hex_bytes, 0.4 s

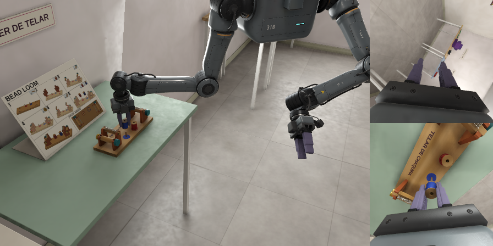R -257 855 1239, 0 100 1, 94 -1 35, 26. L 431 742 903, -1 47 -88, 16 -87 -47, 41. Base. Camera 952, 1 57 82, 100 -1 0

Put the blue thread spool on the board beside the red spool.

80E806891800800800FF98008008008008008008F4800800800
